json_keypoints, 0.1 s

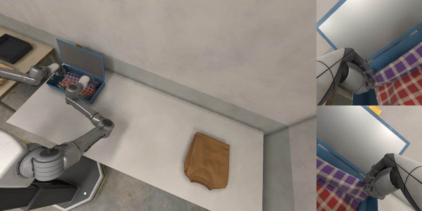R 689 57 917, 42 2 -91, 91 5 42, 0, tips 18 46 132, 24 62 135, 7 63 135, -11 58 131. L 680 300 898, 21 1 -98, -98 -6 -21, 1, tips 18 -45 132, 26 -62 135, 7 -63 135, -11 -59 132. Base. Camera 143 -602 1982, 48 6 -87, 35 -93 14
{"right": {"points": [638.4, 53.9, 1025.6, 679.6, 56.3, 912.5, 697.8, 57.4, 920.9], "thumb": [18.0, 46.3, 132.2], "index": [24.0, 61.8, 135.3], "middle": [6.9, 63.0, 135.1], "ring": [-11.1, 57.7, 131.3]}, "left": {"points": [654.6, 299.3, 1015.4, 669.5, 299.9, 895.8, 690.1, 301.1, 900.3], "thumb": [17.8, -44.9, 132.5], "index": [25.7, -61.7, 135.4], "middle": [6.7, -62.6, 135.4], "ring": [-11.4, -58.7, 131.7]}, "base": [0.0, 0.0, 0.000]}

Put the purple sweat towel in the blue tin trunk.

{"right": {"points": [631.2, 55.5, 1016.2, 667.2, 56.7, 901.3, 685.8, 57.4, 908.9], "thumb": [19.1, 62.0, 125.2], "index": [22.5, 50.0, 130.9], "middle": [6.5, 56.2, 132.1], "ring": [-11.2, 57.6, 131.3]}, "left": {"points": [645.8, 301.0, 1006.2, 662.1, 301.1, 886.9, 681.6, 301.9, 891.2], "thumb": [19.8, -64.9, 123.5], "index": [22.8, -48.0, 130.2], "middle": [5.9, -55.0, 132.2], "ring": [-11.4, -56.8, 131.0]}, "base": [0.0, -0.1, 0.000]}
